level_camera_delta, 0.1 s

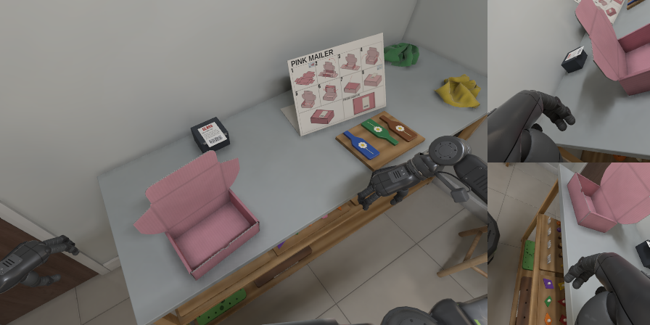R 335 693 374, 0 100 0, -100 0 -6, 66, tips 15 6 124, 23 88 125, 6 87 125, -10 40 66, -21 39 60. L -487 619 202, 11 97 24, -40 26 -88, 50, tips 15 -15 124, 23 -79 125, 7 -79 125, -10 -40 66, -21 -39 59. Base. Camera 1561, -6 78 62, 100 8 0

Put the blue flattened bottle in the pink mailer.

R498499499500500500501t500500500i500500500m500500500r500500499l501500499 L498501499500500500499t500500500i500501500m500500500r500500500l501500500 B499488509
